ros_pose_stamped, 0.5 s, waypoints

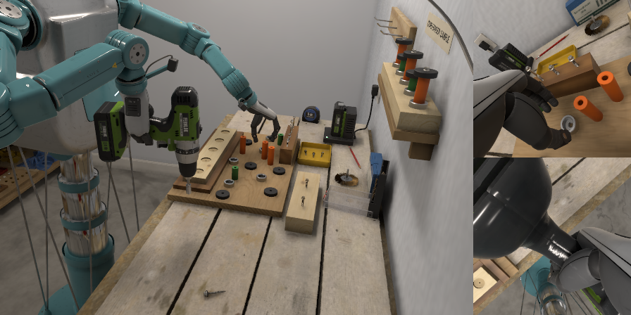R 346 -183 257, -8 73 -68, 7 -67 -74, 0, tips 15 58 109, 21 44 88, 5 37 78. L 546 282 77, 0 0 -100, -86 -50 0, 43, tips 15 -18 124, 21 -76 126, 4 -76 126. Base. Camera 748 -1034 648, -20 88 -44, 97 24 3
right_pose: {position: {x: 0.3458, y: -0.1826, z: 0.2569}, orientation: {x: -0.914, y: -0.050, z: 0.024, w: 0.402}}
right_gripper: {position: 0.0000}
right_thumb: {thumb_x: 0.0146, thumb_y: 0.0584, thumb_z: 0.1088}
right_index: {index_x: 0.0209, index_y: 0.0443, index_z: 0.0879}
right_middle: {middle_x: 0.0049, middle_y: 0.0371, middle_z: 0.0784}
left_pose: {position: {x: 0.5461, y: 0.2822, z: 0.0774}, orientation: {x: 0.867, y: -0.498, z: -0.001, w: 0.001}}
left_gripper: {position: 0.0427}
left_thumb: {thumb_x: 0.0148, thumb_y: -0.0181, thumb_z: 0.1245}
left_index: {index_x: 0.0210, index_y: -0.0757, index_z: 0.1259}
left_middle: {middle_x: 0.0037, middle_y: -0.0758, middle_z: 0.1256}
base: {forward: 0.0000, left: 0.0000, turn_left: 0.000}

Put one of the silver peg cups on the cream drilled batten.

right_pose: {position: {x: 0.3456, y: -0.1836, z: 0.2607}, orientation: {x: -0.918, y: -0.054, z: 0.015, w: 0.393}}
right_thumb: {thumb_x: 0.0203, thumb_y: 0.0899, thumb_z: 0.0805}
right_index: {index_x: 0.0191, index_y: 0.0326, index_z: 0.0748}
right_middle: {middle_x: 0.0057, middle_y: 0.0349, middle_z: 0.0687}
left_pose: {position: {x: 0.5460, y: 0.2825, z: 0.0408}, orientation: {x: 0.867, y: -0.498, z: -0.001, w: 0.000}}
left_gripper: {position: 0.0430}
left_thumb: {thumb_x: 0.0149, thumb_y: -0.0178, thumb_z: 0.1245}
left_index: {index_x: 0.0209, index_y: -0.0759, index_z: 0.1259}
base: {forward: 0.0000, left: 0.0001, turn_left: 0.000}
